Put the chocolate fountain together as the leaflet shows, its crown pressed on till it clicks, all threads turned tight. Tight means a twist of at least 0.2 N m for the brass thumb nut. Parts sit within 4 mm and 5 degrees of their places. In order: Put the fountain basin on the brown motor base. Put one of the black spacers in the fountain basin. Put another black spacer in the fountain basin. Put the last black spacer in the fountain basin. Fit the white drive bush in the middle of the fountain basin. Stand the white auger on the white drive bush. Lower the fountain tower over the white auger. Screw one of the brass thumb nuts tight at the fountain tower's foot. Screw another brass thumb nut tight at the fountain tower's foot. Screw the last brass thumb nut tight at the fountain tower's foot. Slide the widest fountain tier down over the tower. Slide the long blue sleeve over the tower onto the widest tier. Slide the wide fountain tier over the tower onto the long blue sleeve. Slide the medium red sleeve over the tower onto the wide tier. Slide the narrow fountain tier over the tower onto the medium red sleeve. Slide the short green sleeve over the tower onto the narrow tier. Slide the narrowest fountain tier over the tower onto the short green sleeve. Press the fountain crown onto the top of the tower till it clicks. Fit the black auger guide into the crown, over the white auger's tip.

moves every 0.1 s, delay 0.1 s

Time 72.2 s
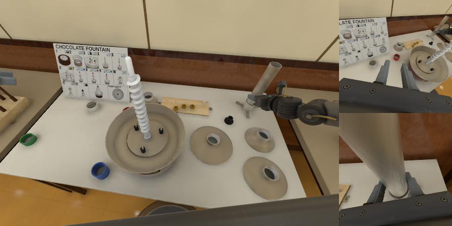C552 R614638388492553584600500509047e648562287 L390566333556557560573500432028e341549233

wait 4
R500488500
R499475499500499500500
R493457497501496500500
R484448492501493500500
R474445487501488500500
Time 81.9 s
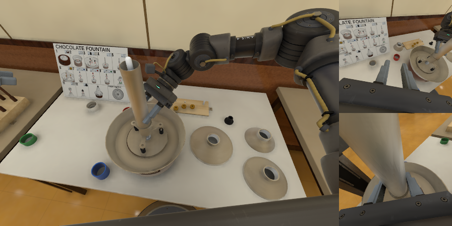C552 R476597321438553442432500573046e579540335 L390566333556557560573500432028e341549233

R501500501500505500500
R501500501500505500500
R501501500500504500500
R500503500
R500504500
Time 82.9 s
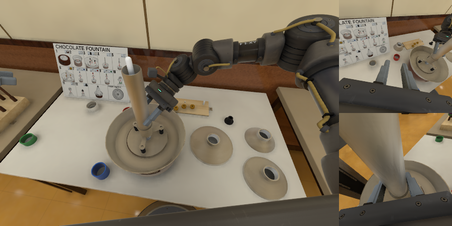C552 R476601321434553447437500578046e582543335 L390566333556557560573500432028e341549233

R500505500
R500505500
R501504500
R501504500
R501503500
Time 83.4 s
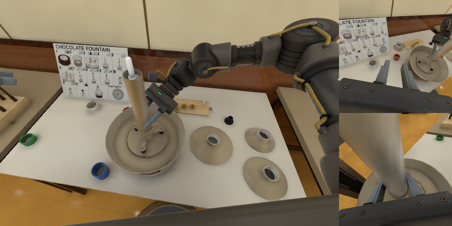C552 R476604321434553447437500578046e581545335 L390566333556557560573500432028e341549233

hold
hold
R500499500
hold
hold
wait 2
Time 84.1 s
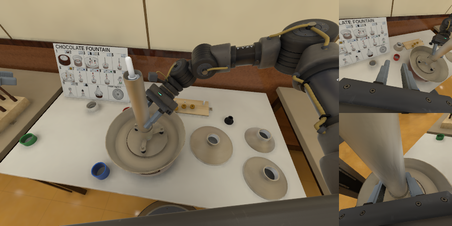C552 R476604321434553447437500578046e581545335 L390566333556557560573500432028e341549233

hold
hold
hold
R501498500499500500520
R501500500
R501501500
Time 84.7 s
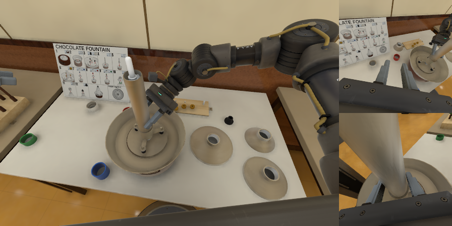C552 R476604321434553447437500578058e581545335 L390566333556557560573500432028e341549233

hold
R500501500
hold
hold
hold
R509493506
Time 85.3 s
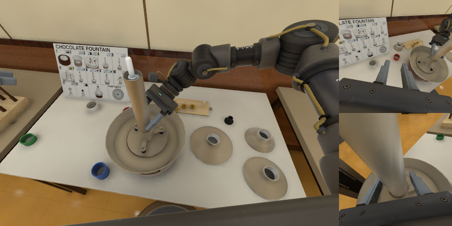C552 R476605321434553447437500578066e581546336 L390566333556557560573500432028e341549233

R519486514
R531479526501501500500
R540478534501503499500
R545489544501506498500
R546504550501510497500
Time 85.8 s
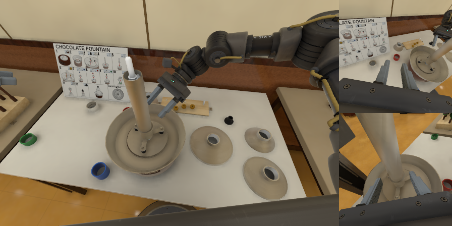C552 R490597334433554450440500580066e592539332 L390566333556557560573500432028e341549233

R545518553501513495500
R544524553502514495500
R542530552502515494500
R541535551502516494500
R537540550502517494500
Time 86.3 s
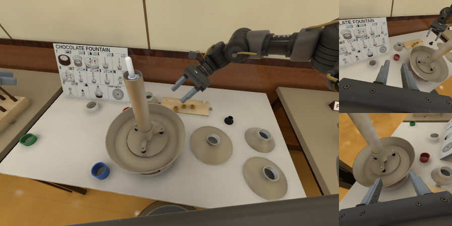C552 R510607357428560466458502591066e600541330 L390566333556557560573500432028e341549233

R534545549503517495500
R530550547503516495500
R525553543502515495500
R518555536502513495500
R509553528502510496500
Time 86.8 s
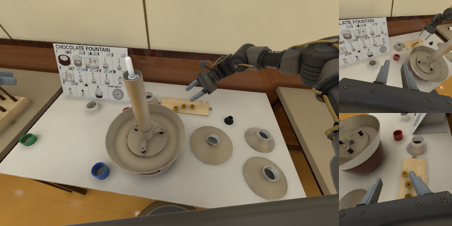C552 R526633381427568488485501599066e598556331 L390566333556557560573500432028e341549233

R499543516
R494531507501503499500
R493517501
hold
hold
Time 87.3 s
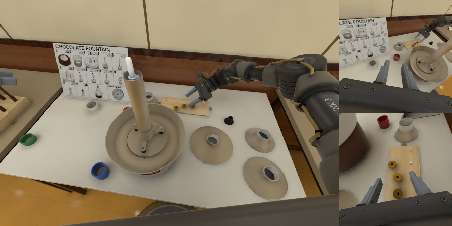C552 R525646385428569493491501600066e593565332 L390566333556557560573500432028e341549233

hold
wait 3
R499499500
hold
hold
hold
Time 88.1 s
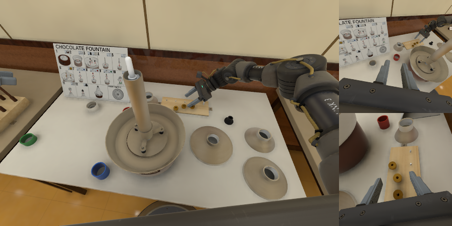C552 R524646386428569493491500600066e593565332 L390566333556557560573500432028e341549233

R500500500500500500473
hold
hold
hold
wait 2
R497508500
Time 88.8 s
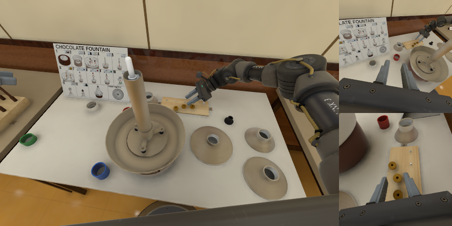C552 R524646386428569493491500600039e593565332 L390566333556557560573500432028e341549233

R493516500
R491522499
R491522499
R492519499
R494515499
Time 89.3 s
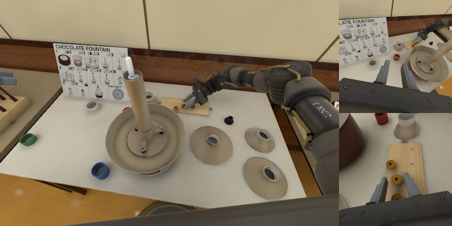C552 R521654385428569493491500600039e588570332 L390566333556557560573500432028e341549233

R496508500
hold
hold
hold
R501500500500499500461
hold
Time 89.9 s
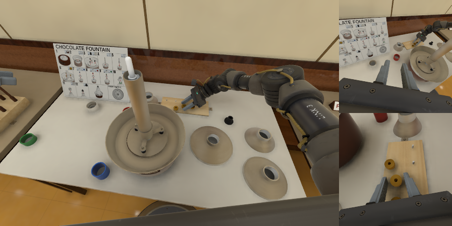C552 R520657385428569493491500600039e586574332 L390566333556557560573500432028e341549233

R500500500500500500500
hold
hold
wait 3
R500489500
R500477499
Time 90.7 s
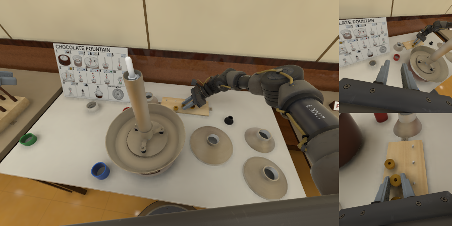C552 R520657385428569493490500600026e585574333 L390566333556557560573500432028e341549233

R499461495500498500500
R497452488500495500500
R494446477500492500500
R492447466500488500500
R492450457499485500500
